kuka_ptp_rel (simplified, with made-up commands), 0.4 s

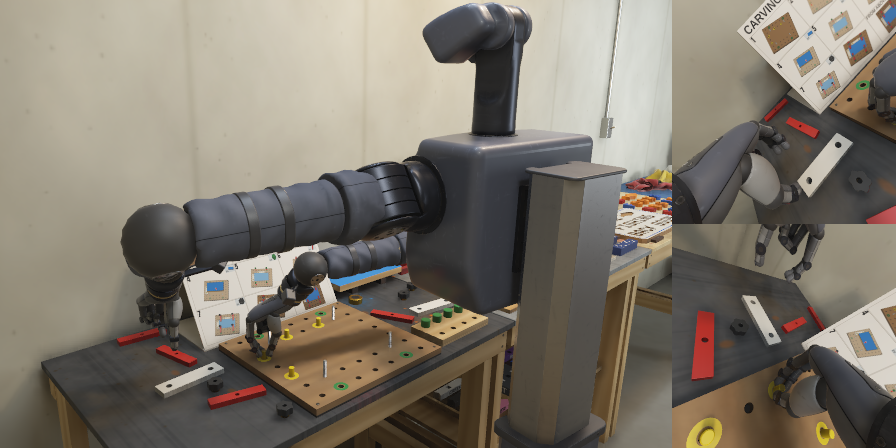R joints 54 -10 -89 73 28 -60 48, 444 240 20, -1 0 -100, 73 69 -1, 4, tips 16 37 124, 23 57 125, 6 56 125, -10 42 57, -22 41 52. L joints 58 89 -83 108 65 -32 25, 468 440 100, 0 0 -100, -99 13 0, 51, tips 15 -14 124, 24 -80 125, 6 -80 125, -10 -40 66, -22 -39 59. Torso joints 789. Base. Camera -596 761 628, 80 -55 -26, -56 -83 0

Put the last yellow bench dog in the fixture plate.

R: PTP_REL {A1 0.78, A2 0.08, A3 0.73, A4 1.23, A5 0.63, A6 -1.40, A7 -0.15}
R: GRIP(13.0)
R: SET_thumb({thumb_x 0.3, thumb_y -9.5, thumb_z 0.3})
R: SET_index({index_x 0.3, index_y 7.0, index_z -0.1})
R: SET_middle({middle_x 0.0, middle_y 6.8, middle_z -0.3})
L: PTP_REL {A1 -1.13, A2 -2.14, A3 -0.07, A4 2.50, A5 -11.20, A6 -2.80, A7 14.31}
L: GRIP(51.3)
